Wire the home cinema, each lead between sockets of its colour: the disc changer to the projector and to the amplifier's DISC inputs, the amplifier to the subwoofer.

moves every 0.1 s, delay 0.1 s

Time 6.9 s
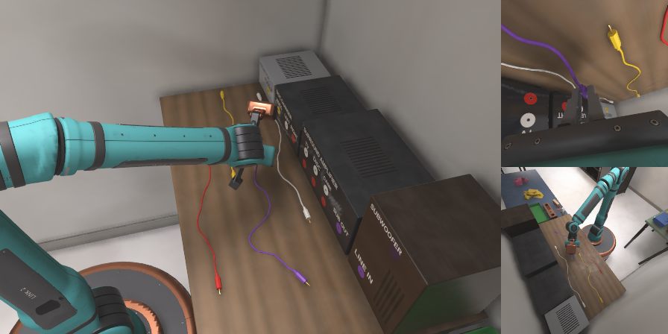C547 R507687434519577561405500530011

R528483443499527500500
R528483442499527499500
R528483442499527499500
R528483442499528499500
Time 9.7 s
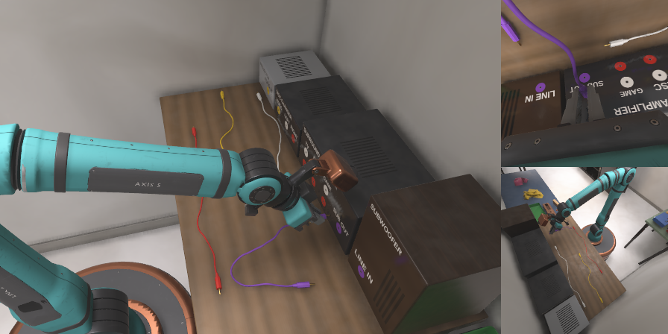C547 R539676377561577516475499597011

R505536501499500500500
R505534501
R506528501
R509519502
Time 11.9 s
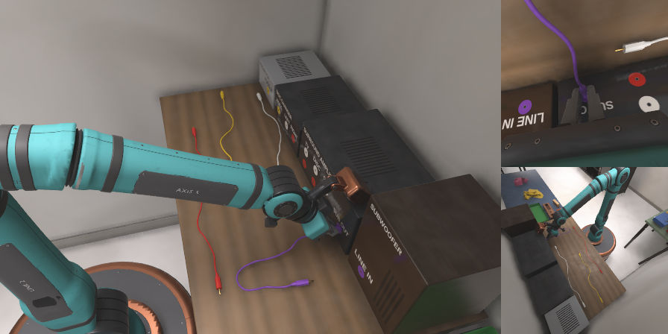C547 R550691379560578515475500597011

hold
R504500501
R501499500501500498510
R500499500
hold
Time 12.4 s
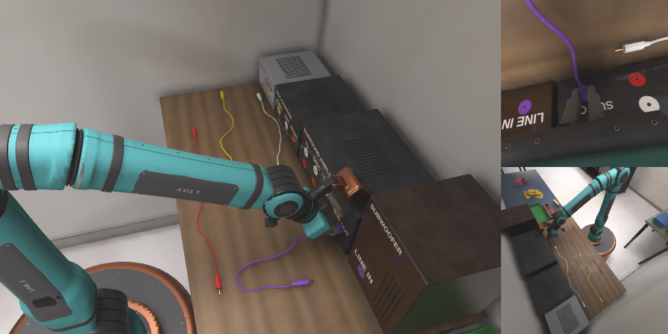C547 R550691379560578515475500597021

hold
hold
hold
hold
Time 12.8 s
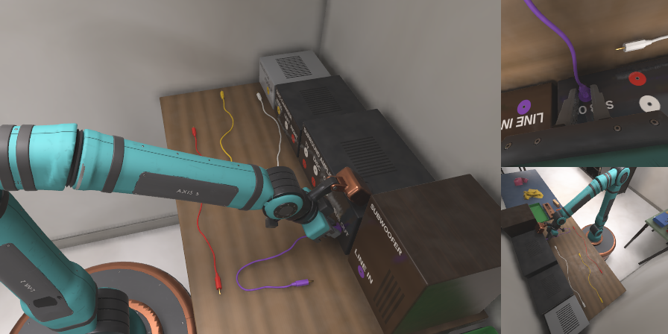C547 R550691379561578516475500597021

R495490499500500499500
R489480496500499498500
R479471488501498496500
R470469478502497494503
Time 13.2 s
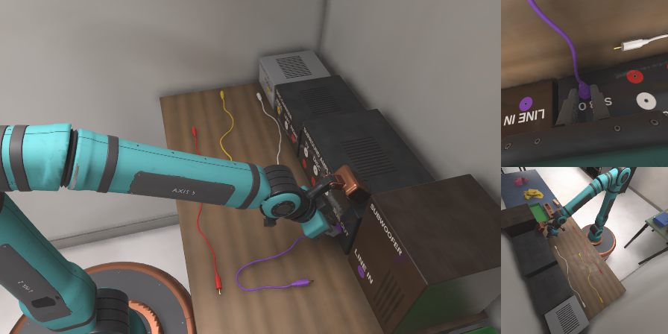C547 R549688379562577516475500597021

R463477465503496492500
R461487455503496491500
R461498449503495490500
R463506447503495490500
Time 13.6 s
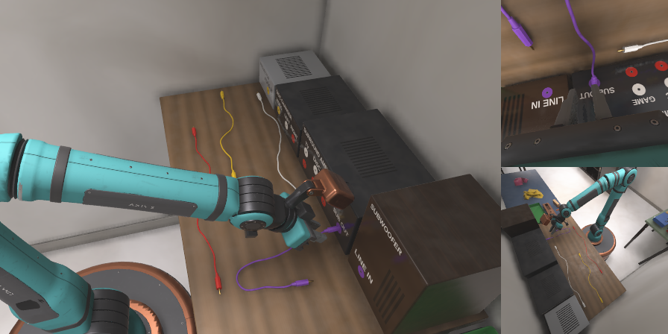C547 R538682369567571521471499596024

R467513450503495490500
R472518455503496491500
R482522467502497492500
R492523480501498494500
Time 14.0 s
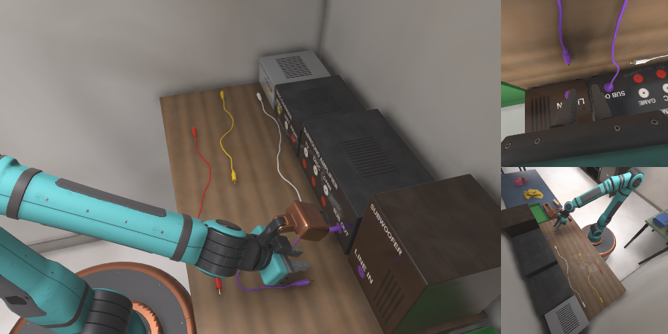C547 R528686354572564527466499594024

R498517490
R500510496500499498500
hold
hold
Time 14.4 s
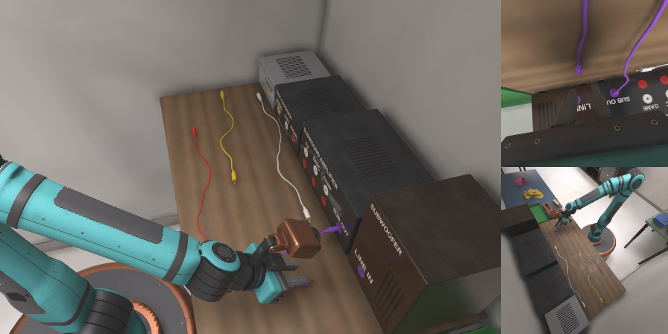C547 R527691350575560529464500593024

hold
hold
R501508501
R504516501
R505522502
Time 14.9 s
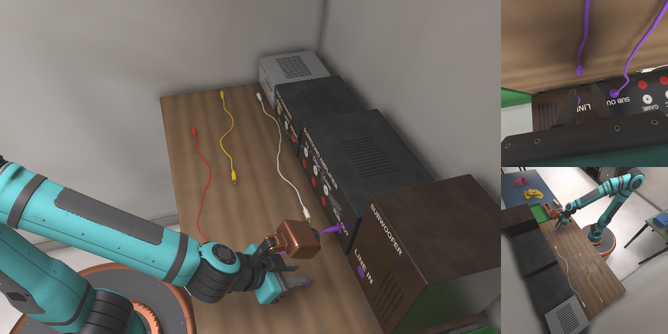C547 R527692350575560529464500593024

R505523501
R502521501
R500518500
R499512500
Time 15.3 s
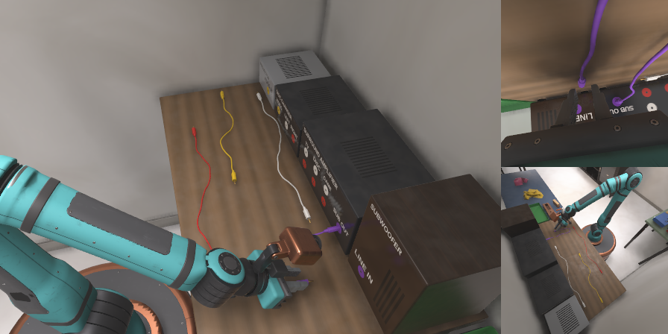C547 R528699351575560529464500593024

hold
hold
hold
hold
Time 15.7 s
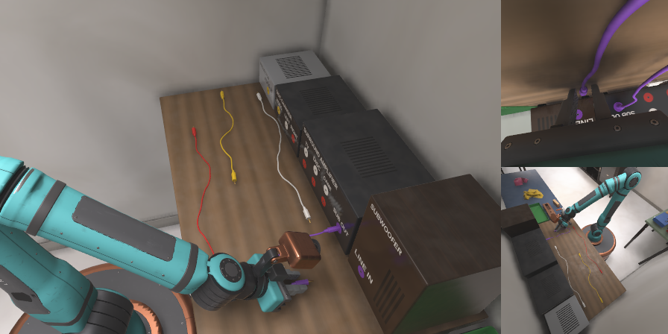C547 R528701351575560529464500593024

R500501500500500500476
hold
hold
hold
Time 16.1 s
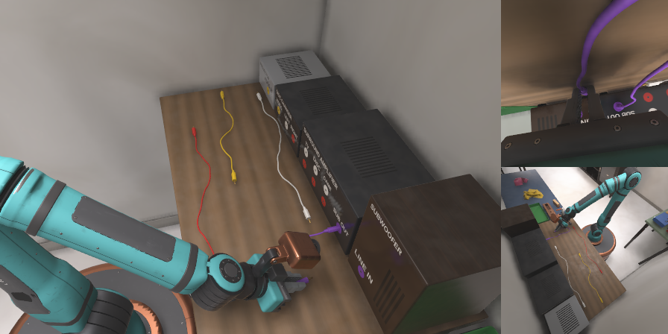C547 R528701351575560529464500593012

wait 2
R501490500500501500500
R503477499500502500500
R510459497500504499500
R518446494501505498500
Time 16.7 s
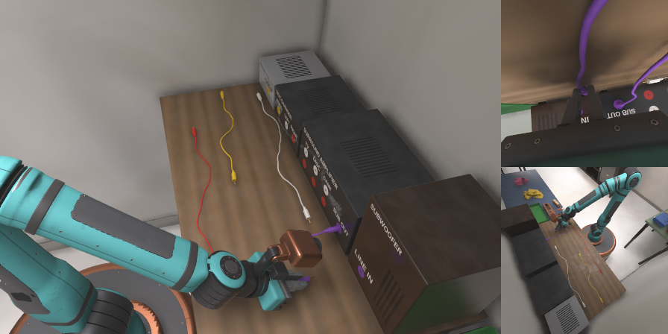C547 R529699351575560528465500594012

R530443492501507496500
R539449491501507496500
R540468494501507496500
R534487497501506497500
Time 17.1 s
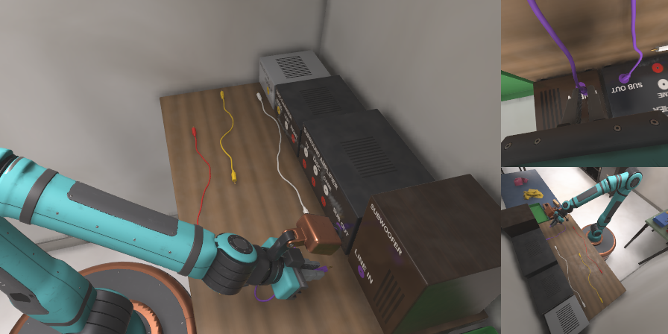C547 R538683348578558524471500596012

R523498499
hold
hold
hold
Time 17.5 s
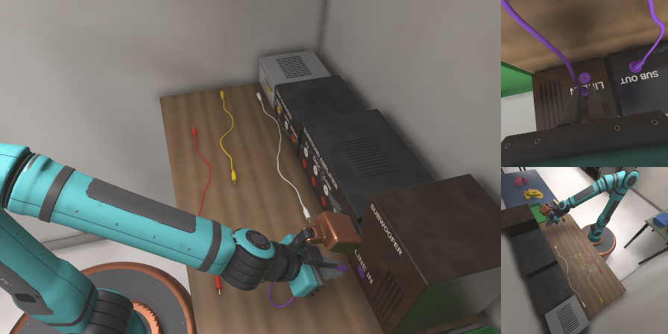C547 R545681348580556521475500597012

hold
hold
hold
hold
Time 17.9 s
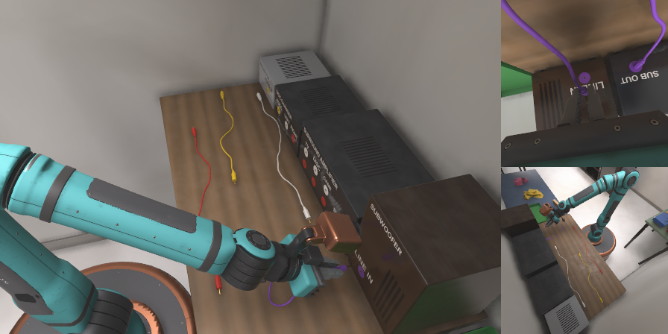C547 R545681348580556521475500597012

R501509501
R503519501
R506526502
R509526502
R511519503
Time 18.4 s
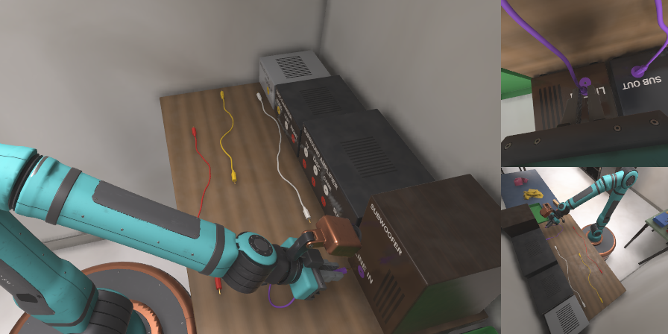C547 R546686348580556521475500597012

R513512504
R514505504
R513501503
R512499503
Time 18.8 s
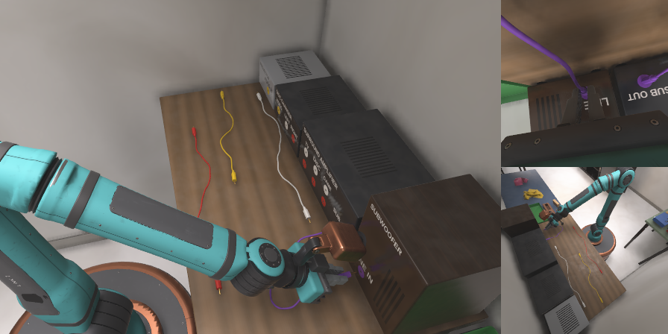C547 R550691349580556521475500597012

R510498503
R507498503
hold
hold
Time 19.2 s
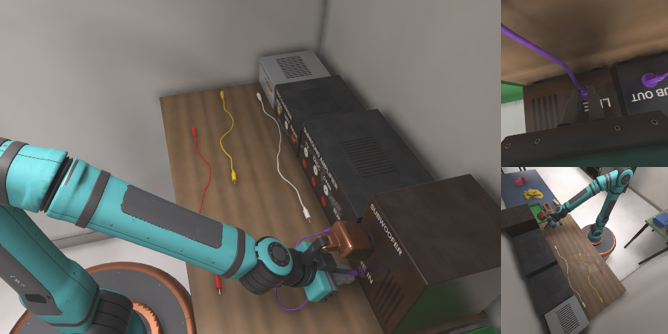C547 R554691350580556520475500597012

hold
R504498502
R508498503
R510497503
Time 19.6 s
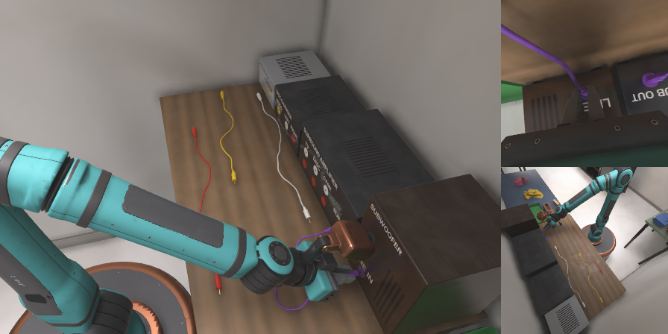C547 R554691350580556520476500597012

R511497504
R513497504
R512497504
hold
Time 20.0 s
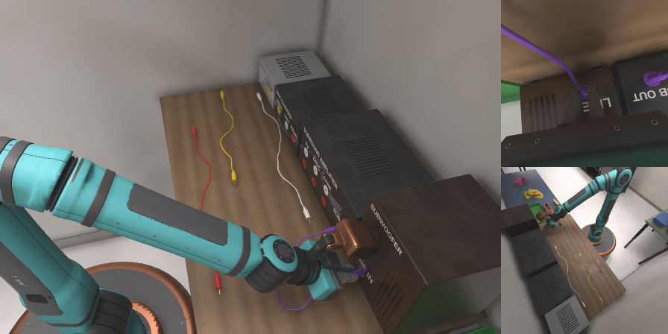C547 R556691350580557520475500597012

hold
hold
R504498501
R501499501500499498510
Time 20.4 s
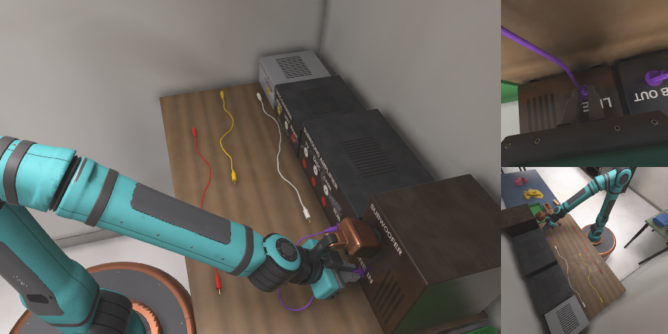C547 R557691351580557520475500597012

R500499501500500498509
hold
R497498500501500499500
R497497499
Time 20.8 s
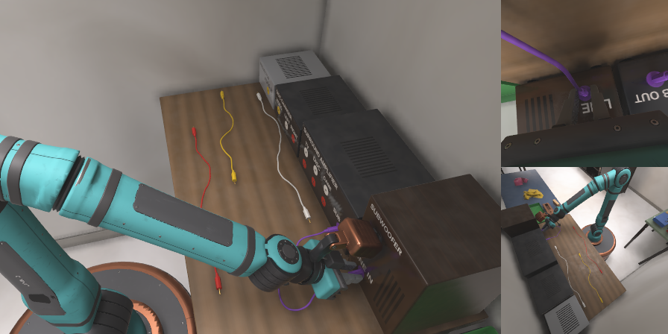C547 R558691351580556520475500597021

hold
hold
hold
R494488499
R488477496500501500500
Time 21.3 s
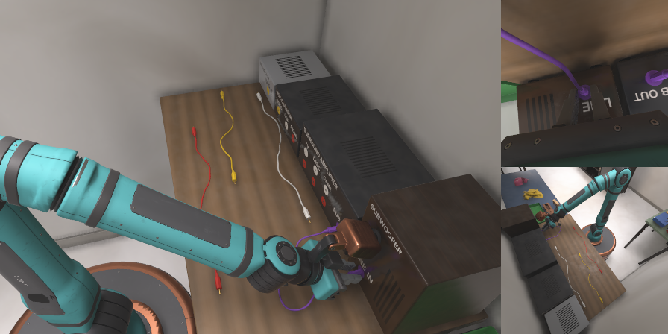C547 R557691351580555521475500597021

R479465489499504500500
R472460481499508501500
R471464475499512502500
R474471472500515502500
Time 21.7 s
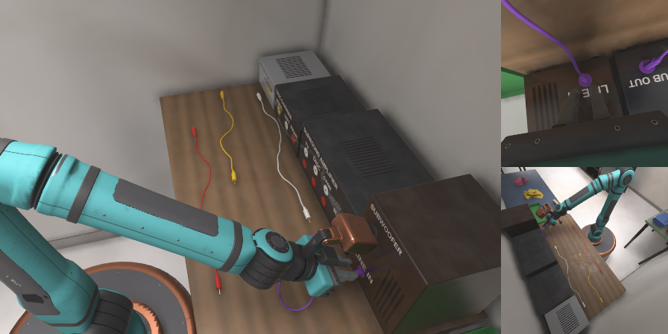C547 R552683348581556519478500597021

R477480474500516502500
R479486476500516502503
R480490481500515502500
R480492485500515502500
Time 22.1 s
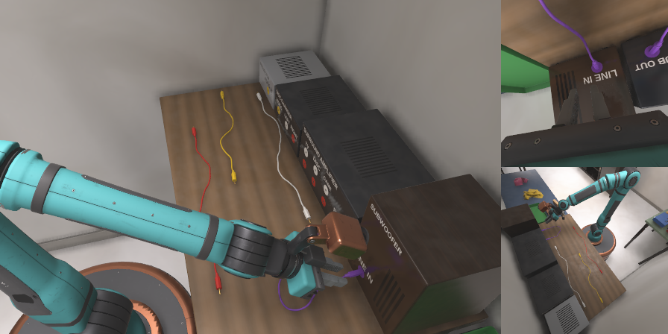C547 R545676341581558506493500600024

R479495489500515502500
R477496492499515502500
R474498495500516502500
R470499498500518502500
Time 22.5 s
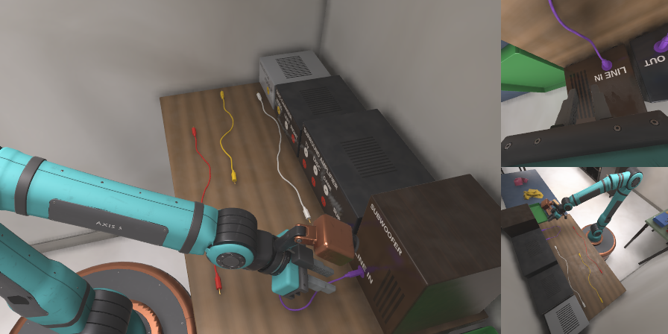C547 R539674337580560494508499600024

R466501501500520503500
R461502504500523503500
R456504507500525503500
R453505511501526503500
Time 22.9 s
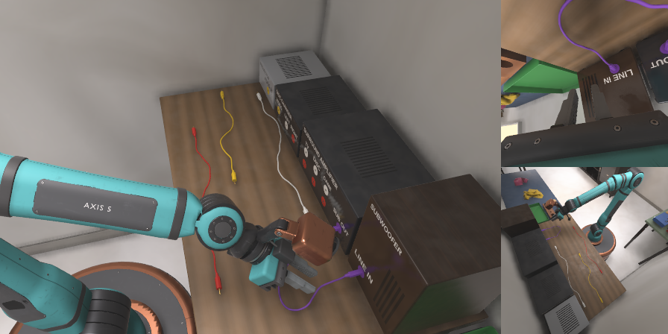C547 R529675337575563479527500596024

R451506514501526502500
R450508516502526503500
R449509517502526503500
R448510517502527503500
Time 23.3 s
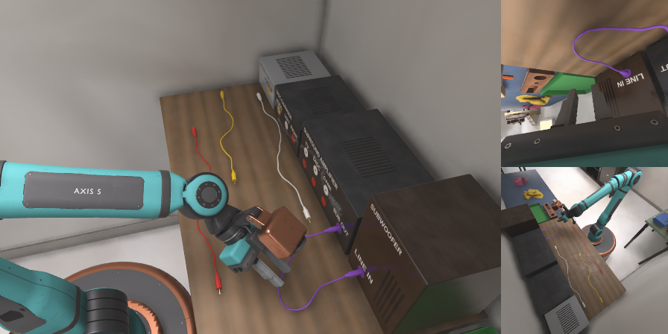C547 R515677341565565461552500586024

R448511518502527504500
R448513519503527504500
R448514519503526504503
R449518518503526504500
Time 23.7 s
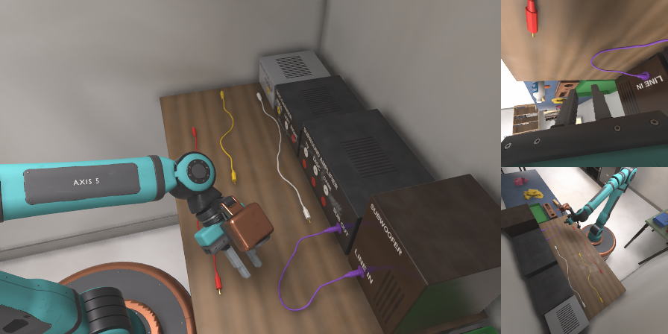C547 R499680347551567446573499568024

R451522515503525503500
R461527510503521503500
R472528505502515502500
R484522502502509502500
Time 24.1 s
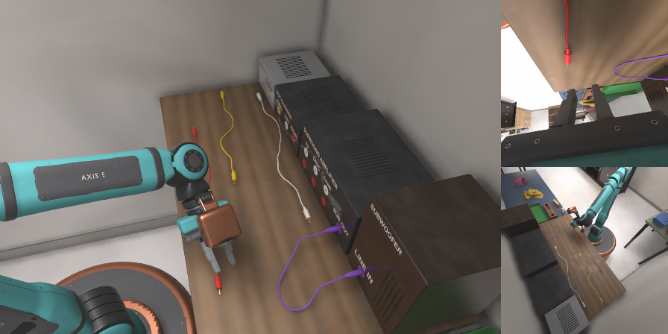C547 R485686352535570437588499548027

hold
hold
hold
hold
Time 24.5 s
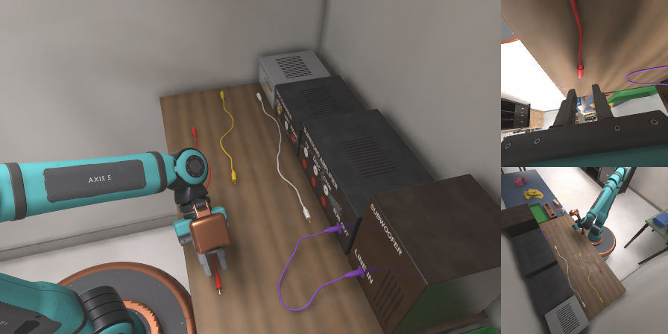C547 R481691352529571436591499541027

hold
R500508498500501500500
R501516496
R502522495
R502524496500501501500
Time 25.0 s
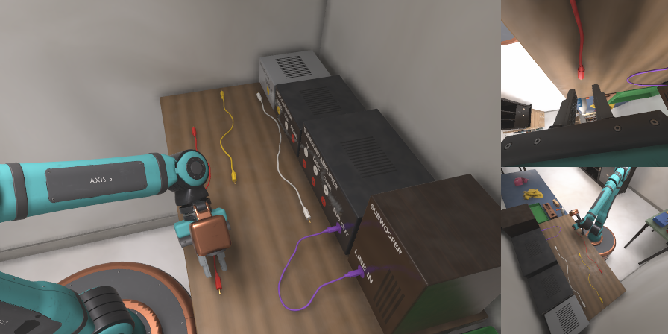C547 R481693352528571436592500540027

R501522497
R500518498
R499512499
hold
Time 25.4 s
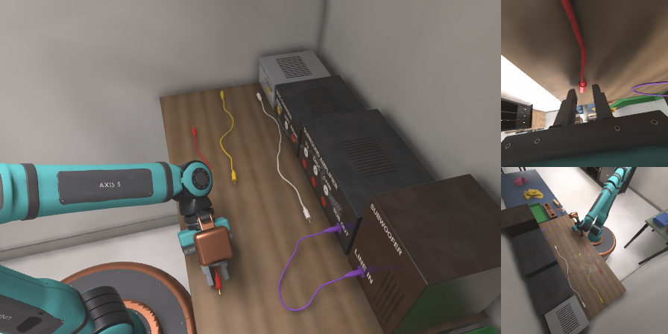C547 R482700351527572436592500539027

hold
hold
hold
R499501501500500500473
hold
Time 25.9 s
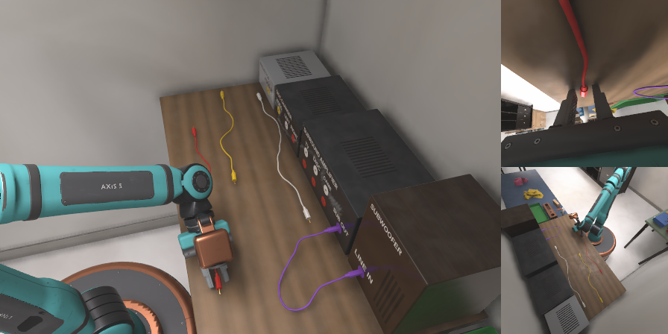C547 R482702350527571435592500539027

hold
hold
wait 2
R501491502500496500500
R504481506500491500500
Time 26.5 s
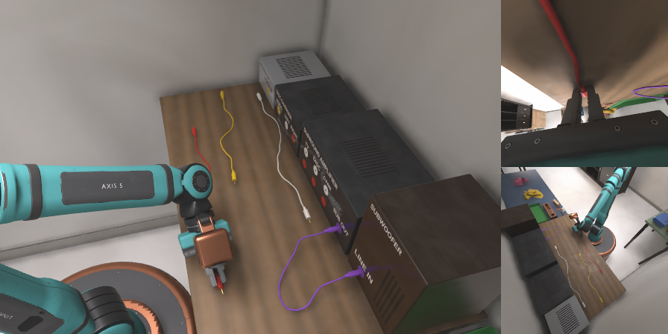C547 R482702351527571435592500539011

R511471515500485500500
R517467524500479500500
R523470533500476499500
R527474538500474499500
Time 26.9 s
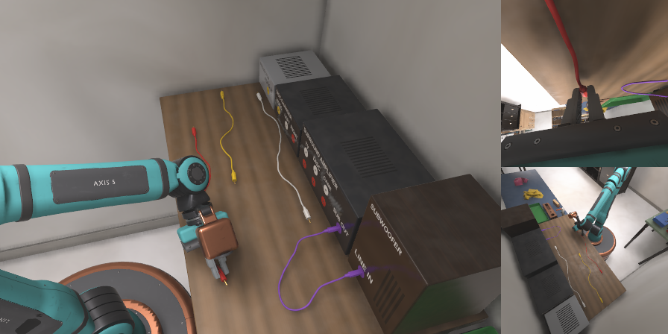C547 R485695354535571439587501550011

R529478542500473499500
R530481545500473499500
R531484547500472499500
R531485548500473499500
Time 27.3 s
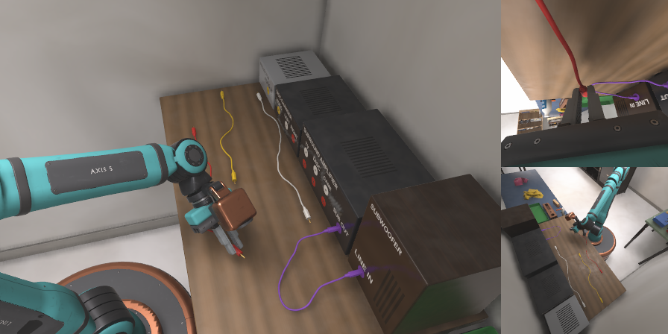C547 R493688366550571450570501572011

R531486549500472499500
R531486550500472499500
R531486550500472499500
R531487549501473499500
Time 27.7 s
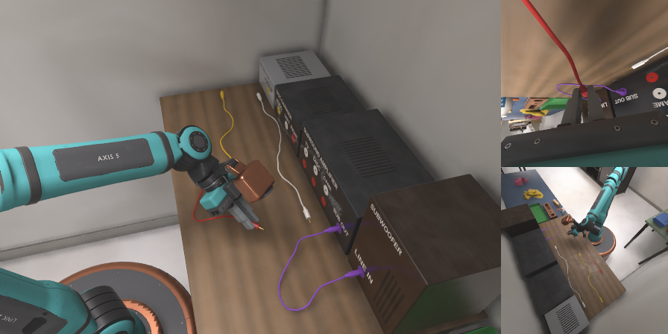C547 R503684380562571466547501588011

R531487549501473499500
R530487549501473499500
R530488549501472498500
R530490549501472498500
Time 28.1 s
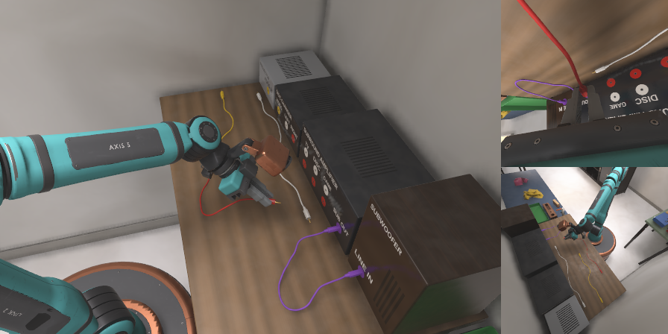C547 R513680395570570485520501598011

R531493547501473498500
R531497544501474499500
R529503535501477499500
R524507526501482499500
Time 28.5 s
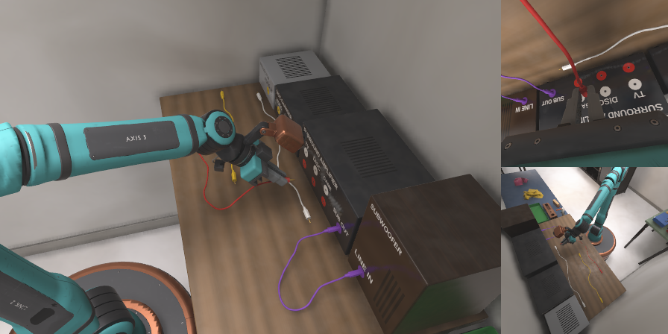C547 R523678409572570505492501600011

R516507515501488499500
R509505507
hold
hold
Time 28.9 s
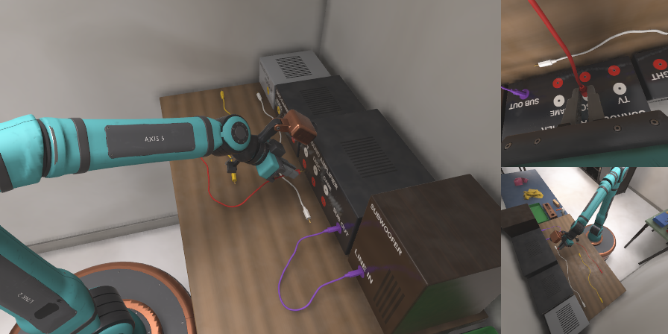C547 R529681416570569517476500597011

hold
R499499500
R499501500
R500510500
R502521500
